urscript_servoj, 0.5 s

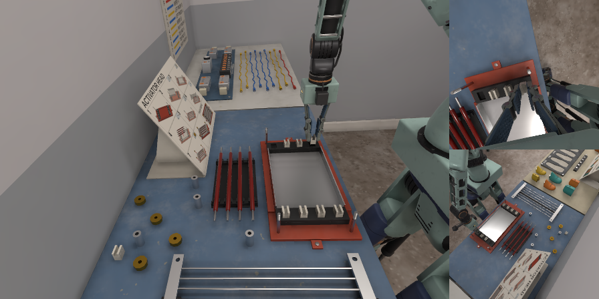R joints 30 36 -32 128 44 27 -6, 229 -309 68, 0 0 -100, -100 1 0, 16. Torso joints 403. Base. Camera 451 459 564, 8 -82 -57, -100 -4 -8
servoj([0.5157, 0.6322, -0.5506, 2.2426, 0.7706, 0.4641, -0.1087])
rq_move(225)
set_torso([0.403])
set_base([0.000, 0.000, 0.0000])

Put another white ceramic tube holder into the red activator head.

servoj([0.5438, 0.6769, -0.5111, 2.2282, 0.8030, 0.4368, -0.1243])
rq_move(240)
set_base([0.000, 0.000, -0.0001])
